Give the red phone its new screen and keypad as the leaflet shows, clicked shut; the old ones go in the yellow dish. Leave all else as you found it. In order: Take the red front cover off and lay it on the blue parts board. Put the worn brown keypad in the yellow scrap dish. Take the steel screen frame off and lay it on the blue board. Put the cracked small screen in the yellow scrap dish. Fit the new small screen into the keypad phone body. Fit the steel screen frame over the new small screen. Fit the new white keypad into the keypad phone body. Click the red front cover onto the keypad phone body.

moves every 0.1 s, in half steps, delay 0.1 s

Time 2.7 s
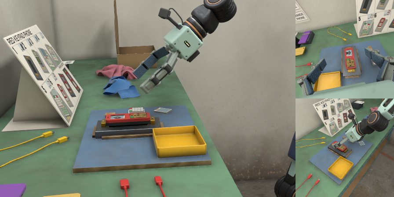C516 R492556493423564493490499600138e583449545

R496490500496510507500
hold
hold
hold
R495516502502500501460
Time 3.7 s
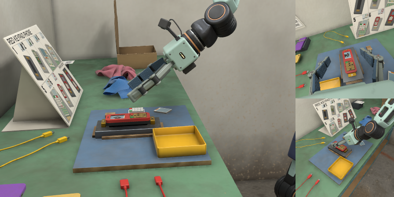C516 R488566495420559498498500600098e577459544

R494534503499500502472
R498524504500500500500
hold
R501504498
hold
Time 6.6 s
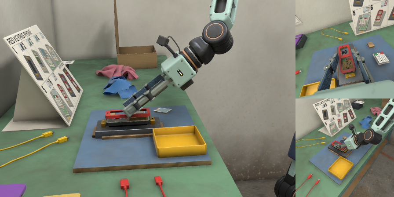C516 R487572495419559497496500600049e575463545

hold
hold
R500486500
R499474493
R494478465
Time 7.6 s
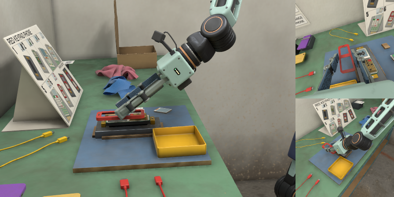C516 R483569472419559498497500600049e575470529

R493548449
R496564478
R498560495
R500548500
R502530501
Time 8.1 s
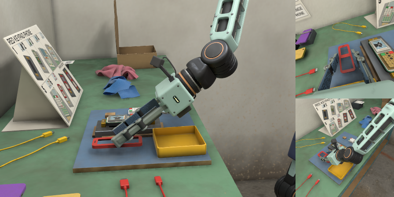C516 R482583464419558497497500600049e573483522

R502520501
R500510500
hold
hold
R500506500500500500513
hold
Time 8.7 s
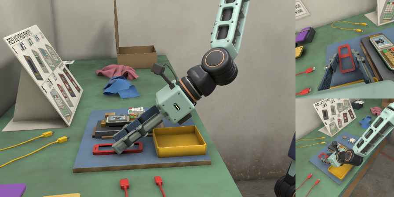C516 R482585464419558497497500600049e573485521

hold
hold
hold
hold
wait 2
R500486500
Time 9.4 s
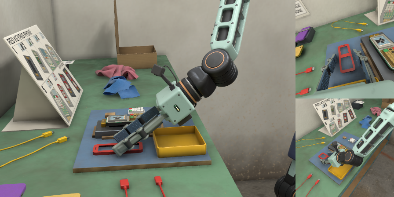C516 R482586464419558497496500600062e573485521

R500470500
R502446505
R504434514501500498485
R512434533
R522448557499500497500
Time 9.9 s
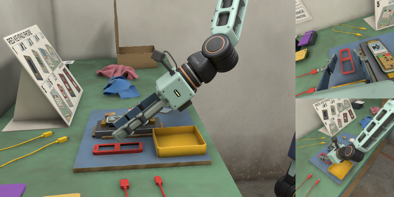C516 R483573466419558497496500600060e575473526

R529470578
R534488590500502496500
R536500591
R533504587502500496500
R524514562
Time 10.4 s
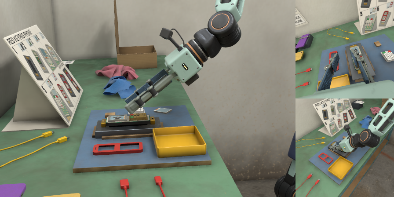C516 R492568489420560497496500600047e578459542

R513522536
R506528514
R502522505
R502512501
hold
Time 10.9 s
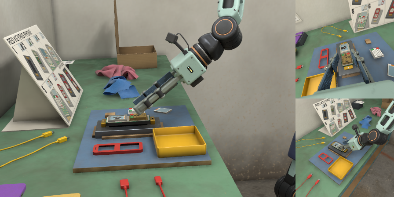C516 R494573496421561497496500600047e576461544

R500500500
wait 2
R500506500
R500512500499500497500
R500514500
R499512502
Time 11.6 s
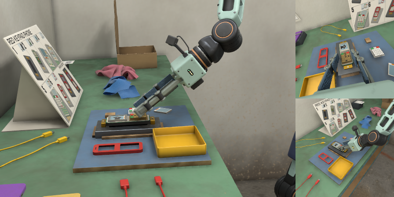C516 R494574496421562497496500600047e576462544

hold
hold
hold
R500500500500500500478
hold
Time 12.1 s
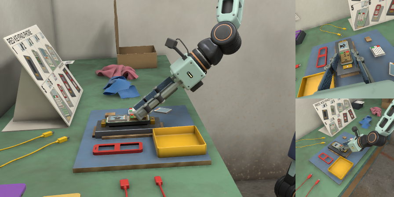C516 R494576496421562497496500600047e575462544

hold
hold
hold
hold
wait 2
R500488500
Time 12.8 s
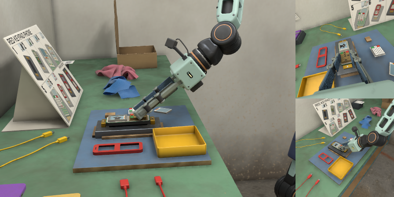C516 R494576496421562497496500600035e575462544

R502476496
R509470482
R519472465
R531480437
R543492414e505506453
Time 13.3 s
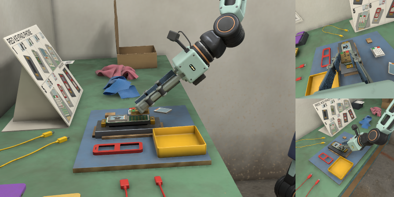C516 R497569490421562497496500600035e578458540

R549500404500498500500
R551504403
R546508413499498502500
R536516431
R520524458500498500500
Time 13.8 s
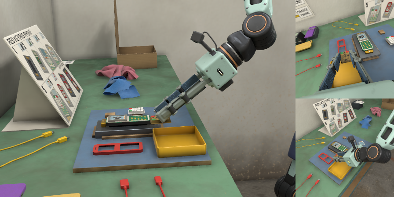C516 R510570466421562496495500600035e580463525

R507528488
R500520500
R500508500
hold
hold
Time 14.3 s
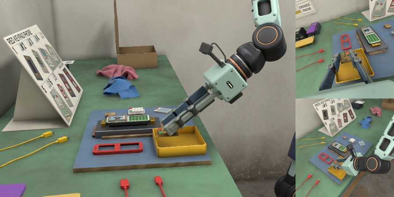C516 R512575463421562495494500600035e579466523

R501510498500498500500
R499522497498496499500
R499530497
R500530500
R500524500
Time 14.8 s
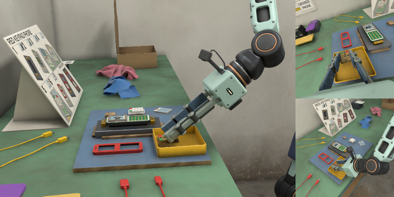C516 R512581463422562494493501600035e577470523

R500516500
hold
R500502500
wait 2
R500502500
hold
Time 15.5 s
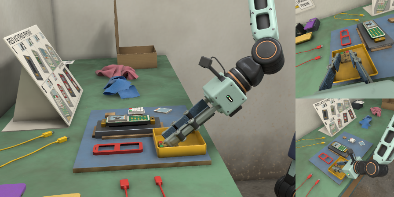C516 R512583463422562494493501600035e576472522

R500502500
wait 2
R501502498
R501504498
hold
R500504500500500500500
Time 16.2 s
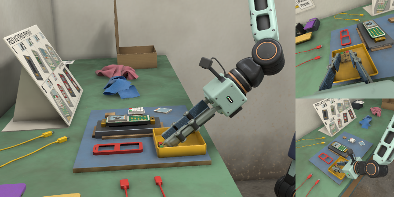C516 R512583462422562494493501600035e576472522

hold
hold
R500504500500500500510
R500504500500500500508
hold
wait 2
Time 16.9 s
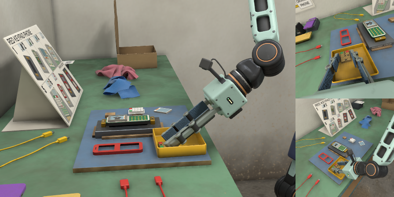C516 R512584462421562494493501600043e576473522

hold
R500486500
R500470500
R495450506
R488436514500500500509
R470438532
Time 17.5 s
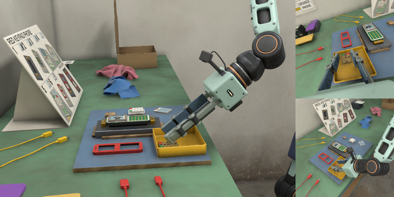C516 R511576463421561494493501600043e579465525

R453454550501502498500
R439476565501504498500
R432492573
R429500578500502500500
R431500575500502500500
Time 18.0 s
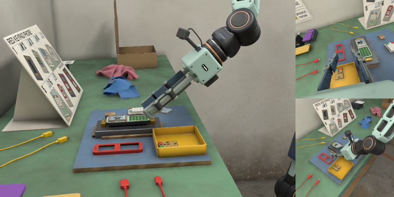C516 R496568479422562496495500600052e578460537

R433500571500502500500
R441502564500502500500
R459512548500502500500
R478524525
R491526509
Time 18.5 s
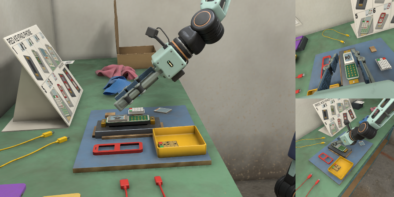C516 R481570495422563497496500600052e575464544

R498522504
R500510500
R501504498
hold
hold
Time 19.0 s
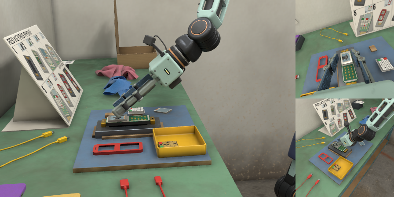C516 R481573495422562497496500600052e573466544

hold
R500506500
R500512500
R500514500
R500510500
R500506500
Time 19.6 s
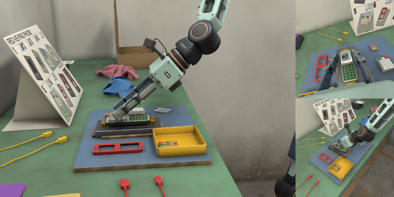C516 R481576495422562497496500600052e573468544

hold
hold
hold
R500500500501500498479
hold
hold
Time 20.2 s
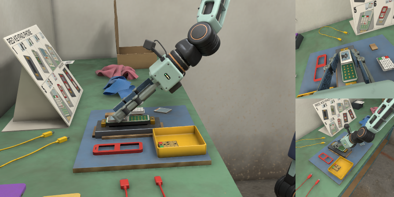C516 R480576495422563497497500600041e573468544

hold
hold
hold
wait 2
R500490500
R500478500
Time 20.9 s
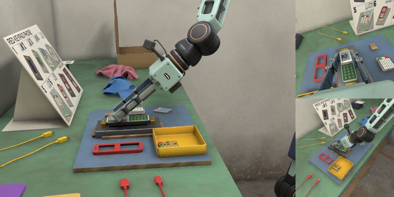C516 R480575495422563497497500600041e573467544

R503466499
R511462501
R540470505
R572484509
R592496510
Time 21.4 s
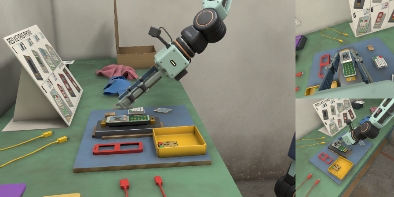C516 R489568496422563497496500600041e577458546

R601500510
R603502511
R600504512
R587518510
R573534507
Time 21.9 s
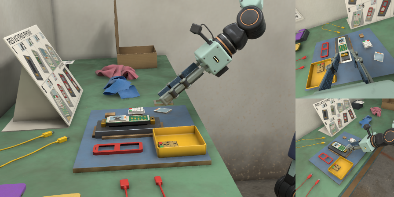C516 R516569499422563497496500600041e582451547

R544556503
R520568501
R504560500
R502544501
R502528501
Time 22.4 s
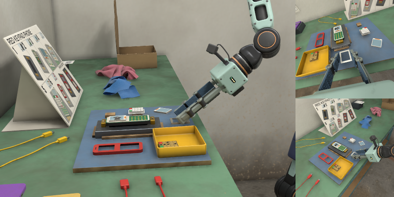C516 R522583500422563497497500600041e575462544

R499518502
R500510500
hold
hold
R500506500498500499511
hold
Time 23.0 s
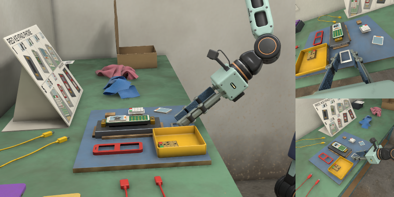C516 R522585500422562497496500600041e574464544

hold
R499506502501500498500
hold
hold
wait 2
R501490503
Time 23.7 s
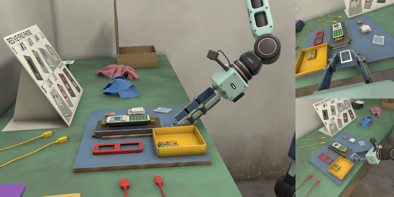C516 R522585500422562497496500600052e574465544

R499474502
R496448500
R489434499500500500493
R468434497499500497500
R444446495501500494500
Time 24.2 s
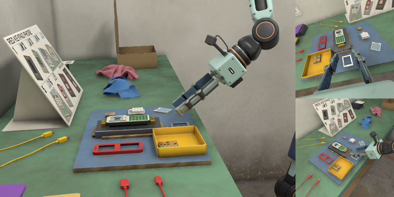C516 R519572499423563497496500600045e580453547

R418466493500500491500
R405486491500500491500
R401496491500500491500
R402498489500500491500e482530491
R405498491500500491500e479536489
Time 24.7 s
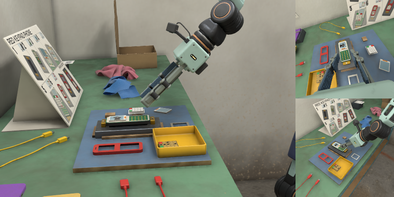C516 R494567497429570498497500600045e580454546

R412502492499500493500
R440514493500500496500
R468528497
R489530499
R497524501
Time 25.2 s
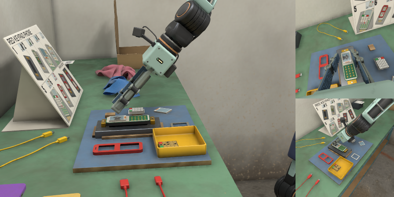C516 R480572495432573498497500600045e575463543

R500512500
hold
hold
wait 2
R499506502501498498500
R499512502
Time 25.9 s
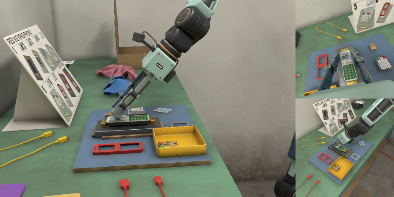C516 R480573495432573498497500600045e574465543

R499512502
R500510500
hold
hold
hold
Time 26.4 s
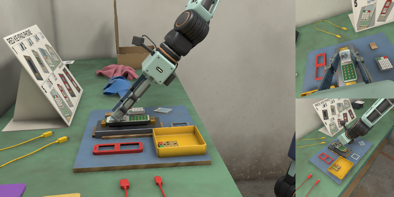C516 R480576495432573498496500600045e574466543

R500500500500500500480
hold
hold
hold
hold
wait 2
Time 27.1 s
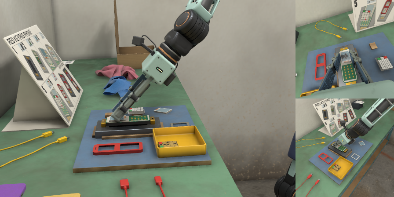C516 R480576495432573498496500600035e574466543

hold
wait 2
R500490500
R504476497
R515466490
R534466479
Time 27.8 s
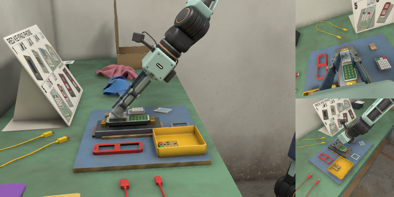C516 R481571494432573497496500600035e575462543

R561480462500498500500
R583492446
R593500438500498500500
R593502440
R594502441500498500500
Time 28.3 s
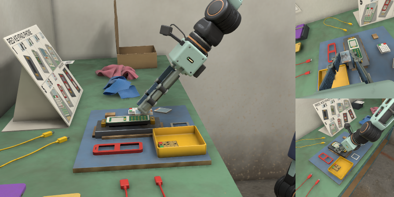C516 R502569481432573496494500600035e581455537

R592502442500498500500
R582508448
R569518455
R539528473
R514532491
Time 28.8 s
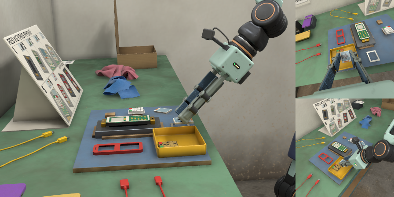C516 R522572469431573495493500600035e584454527

R500522500498498499500
hold
hold
hold
R504512502
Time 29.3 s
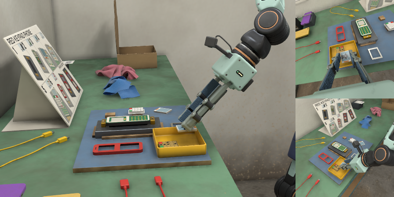C516 R522575469432573494492501600035e583456527

R510524503
R508534502e486524497
R504534502e484528496
R502526501e488520496
R502518501501498498500
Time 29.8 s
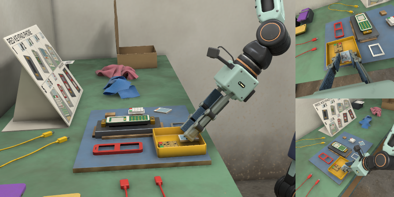C516 R523583470432573494492501600035e580462526

hold
R500504500
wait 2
R500502500500500500510
R500502500500500500508
R500502500
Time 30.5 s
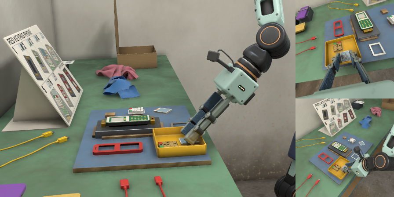C516 R524583470432573494492500600041e580462526

hold
hold
hold
R500484500
R500466500
R498446508
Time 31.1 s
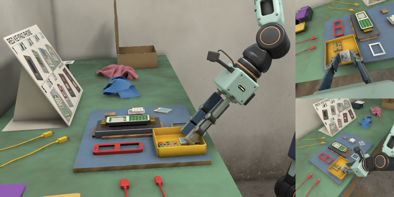C516 R524581470432573494492500600043e581460527

R495434518500498500503
R491444525501488498500
R492466528502478496500
R493482526504468497500
R494490524504460497500
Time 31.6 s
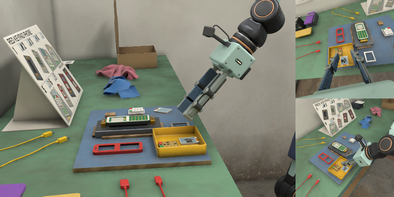C516 R522569475434574487480499598046e586448538

R494494524503458495500
R494496529503460495500
R494498533502460496500
R492500537502458496500
R491500538502458496500
